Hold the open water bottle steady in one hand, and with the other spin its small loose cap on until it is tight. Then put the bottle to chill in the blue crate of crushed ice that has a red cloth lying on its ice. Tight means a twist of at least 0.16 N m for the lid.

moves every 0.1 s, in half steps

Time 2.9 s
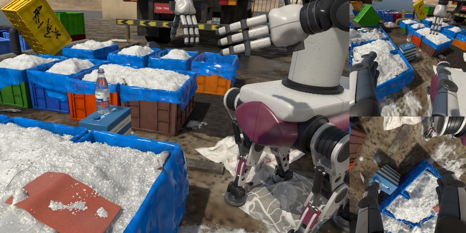C522 R508534539500600500548500412126t500425645i523574647m500574647r477574647e490415491 L542521424438536570575500566126t500576645i523426647m500426647r477426647e567425357

hold
R501508502 L501508502
R504524502501500497500e485538488 L503526501501500497500e491532489
R505546504503500493500e472572475 L503546501502500496500e481554479
R512568507507500488500e463600469 L500556500e478568474
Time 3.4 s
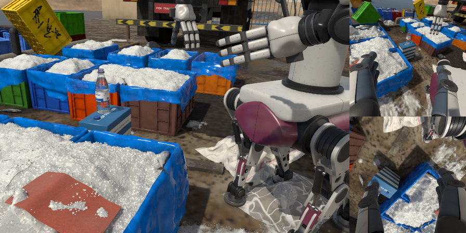C522 R509541540504600502548500412126t500425645i523574647m500574647r477574647e487423489 L543528424439536570575497566126t500576645i523426647m500426647r477426647e565432356

R518576509509500484500e465604475 L497550499e482564473
R523566513507500486500e468594480 L500538500e486554476
R519550511507500488500e473578484 L499528498499500503500e489542476
R509528506e477552487 L496512498498500504500e495526477
Re488520493
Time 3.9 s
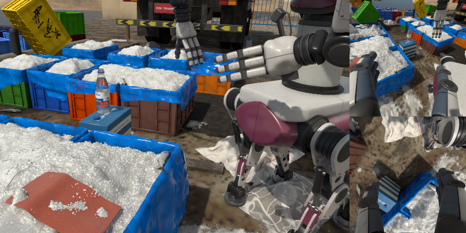C522 R514554542514599507548500412126t500425645i523574647m500574647r477574647e478446484 L542536424438536570575500566126t500576645i523426647m500426647r477426647e561445349

hold
hold
hold
hold
Ri500503499r500503499 L500500500
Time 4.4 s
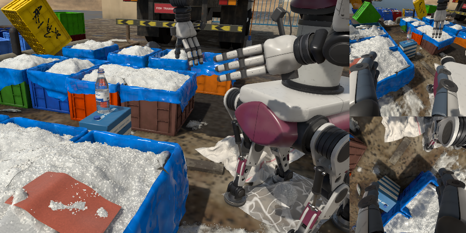C522 R514554542513599507548500412126t500425645i523574647m500574647r477574647e478446484 L542535424438536570575500566126t500576645i523426647m500426647r477426647e561445349

Ri500511495r500511495
Ri500520489r500520489
Ri500519489r500519489
Ri500516489r500516489
Ri500511491r500511491
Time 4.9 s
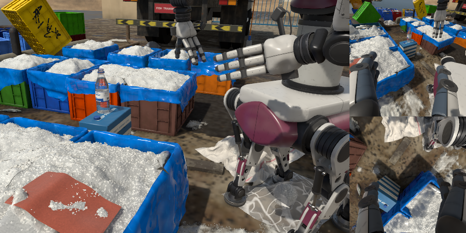C522 R514554542513599507548500412126t500424645i523595635m500574647r477595635e478446484 L542535424438536570575500566126t500576645i523426647m500426647r477426647e561445349

Ri500507494r500507494
hold
Rt500501500m500499500
R484504505501502502500t500509500m500491500
R458508513503508505500t500512500m500488500
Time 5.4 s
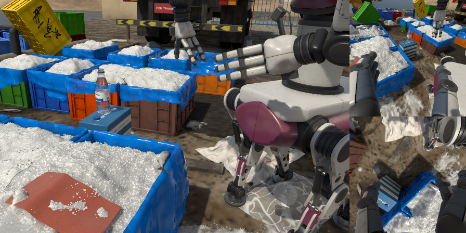C522 R512555543512599507547501412120t500430646i523602629m500568647r477602629e478445484 L542535424438536570575500566126t500576645i523426647m500426647r477426647e561445349

R435512521505514511500t500511500m500489500
R421512526504518517500t500509499m500490499
R412514530504524521500t500507499m500489499
R403516531505530526500t500506500m500489500
R399518533504532528500t500507500m500488500
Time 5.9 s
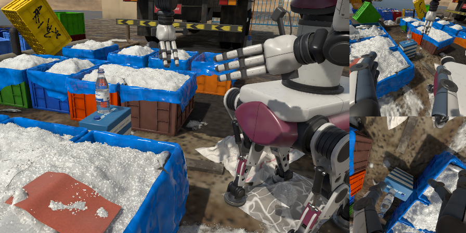C522 R489558551497599511526511404091t500442645i523602629m500550647r477602629e475442492 L542535424438536570575500566126t500576645i523426647m500426647r477426647e561445349

R399518533502534532500t500507500m500494500
R399518533500536533500t500508500m500495500
R399516533499538534500t500509500m500496500
R398518531498536533500t500509500
R400518530496534534500t500501500m500494500
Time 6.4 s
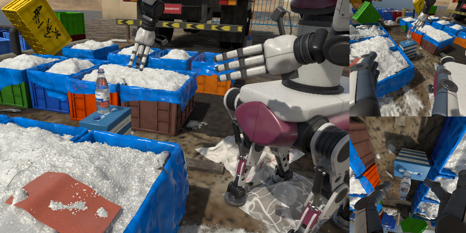C522 R464563559475596514493513401074t500452645i523602629m500543647r477602629e472444502 L542535424438536570575500566126t500576645i523426647m500426647r477426647e561445349

R399518533495532532500t500507500i500497503m500482498r500497503
R399518533494530530500t500502500i500501500m500501500r500501500
R401518532493524526500t500503499m500505500
R404516530493520522500t500502500
R415514527496512515500
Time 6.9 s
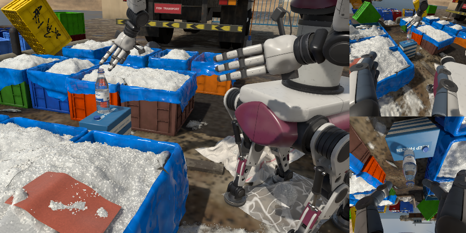C522 R435567568456588518465502406067t500456645i523602630m500541646r477602630e469450513 L542535424438536570575500566126t500576645i523426647m500426647r477426647e561445349

R429512523498506508500t500501500
R444510518
R459508515
R477504508
R489500502
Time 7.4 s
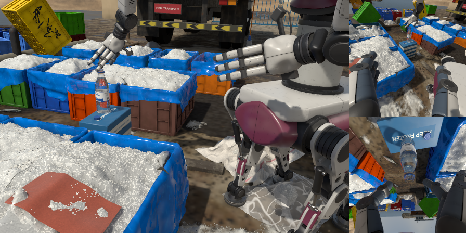C522 R424569572454587518464501407067t500457645i523601630m500541646r477601630e469452522 L542535424438536570575500566126t500576645i523426647m500426647r477426647e561445349

R497500499
hold
hold
hold
R493518500t500505500m500495500
R484534498
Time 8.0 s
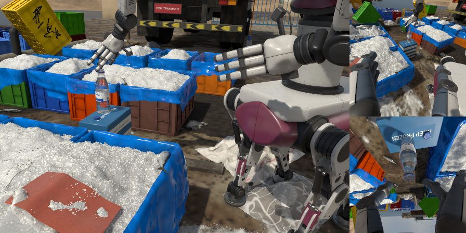C522 R423571572454587518464501407066t500457645i523601630m500541646r477601630e469454522 L542535424438536570575500566126t500576645i523426647m500426647r477426647e561445349

R479544502t500505500m500495500
R479540504t500505500m500495500
R483534507t500505500m500495500
R486526504t500505500m500495500
R492514503t500505500m500495500
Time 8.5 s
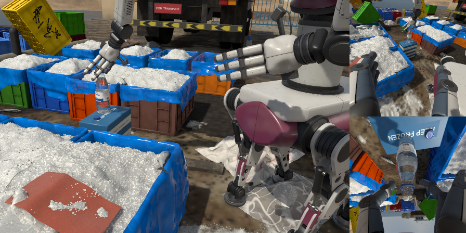C522 R418581573454587519464501407051t500464645i523601630m500533646r477601630e469463526 L542535424438536570575500566126t500576645i523426647m500426647r477426647e561445349

Rt500505500m500495500
Rt500505500m500495500
Rt500505500m500495500
Rt500506500m500495500
Rt500506499m500496500
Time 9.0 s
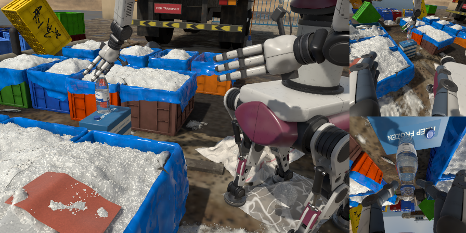C522 R418581573454587518464501407037t500471645i523601630m500526646r477601630e469464527 L542535424438536570575500566126t500576645i523426647m500426647r477426647e561445349

Rt500506499m500496500
Rt500505500m500496500
Rt500504500m500496500
Rt500504500m500496500
Rt500499500m500496500
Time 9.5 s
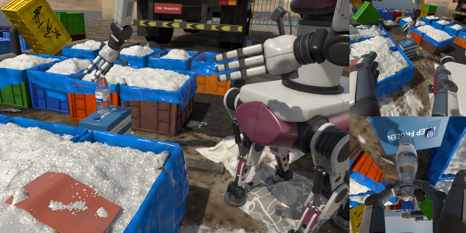C522 R418581573454587518464501407026t500477645i523601630m500520646r477601630e469464527 L542535424438536570575500566126t500576645i523426647m500426647r477426647e561445349

Rt500501500m500499500
Rt500507498i500500499m500491497r500500499
Rt500514495i500497502m500483493r500497502
R502498499t500517494i500494505m500478490r500494505 L498502501t500496500i500504500m500504500r500504500
R504482495t500513495i500494505m500482492r500494505 L493510507500498500500t500488500i500512500m500512500r500512500
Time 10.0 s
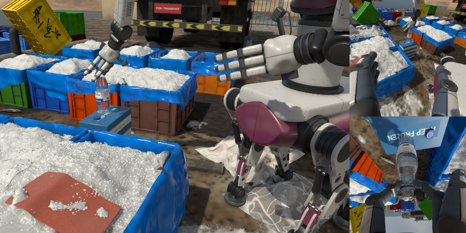C522 R418581573454587518464501407022t500479644i523595635m500518646r477595635e469464527 L542535424438536570575500566126t500575645i523427647m500427647r477427647e561445349

R506464487t500508497i500495503m500488496r500495503 L483520514501496502500t500488500i500512500m500512500r500512500
R509448477t500510497i500496503m500486495r500496503 L478524517502494503500t500490500i500511500m500511500r500511500
R518440469t500512496m500483494 L476526518501492504500t500493500i500511500m500511500r500511500
R527446451500496500500t500513495i500496503m500480492r500496503 L476530521499490503500t500494500i500511500m500511500r500511500
R537456432499492498500t500515495i500498501m500478491r500498501 L474532522502488503500t500494500i500510500m500510500r500510500
